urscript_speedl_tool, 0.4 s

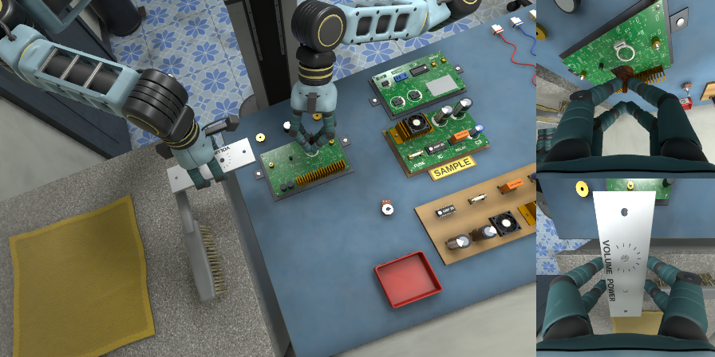R -197 538 224, 0 100 0, 34 0 -94, 50, tips 18 -34 131, 19 33 131, -19 33 131, -19 -34 131. L 8 565 275, -8 87 -49, 99 0 -16, 4, tips 19 9 131, 19 -11 132, -19 -4 130, -19 7 130. Base. Camera 660, -14 93 33, 99 14 0

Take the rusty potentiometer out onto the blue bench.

speedl(in_tool([0.000, 0.000, 0.000, 0.00, 0.00, 0.00]), a=5) # right
rq_move(174) # right
set_thumb([0.000, 0.000, 0.000]) # right
set_index([0.000, 0.000, 0.000]) # right
set_middle([0.000, 0.000, 0.000]) # right
set_ring([0.000, 0.000, 0.000]) # right
speedl(in_tool([-0.031, 0.020, 0.007, 0.01, -0.03, -0.01]), a=5) # left
rq_move(255) # left
set_thumb([0.000, 0.000, 0.000]) # left
set_index([0.000, 0.000, 0.000]) # left
set_middle([0.000, 0.000, 0.000]) # left
set_ring([0.000, 0.000, 0.000]) # left
set_base([0.000, 0.000, 0.000])
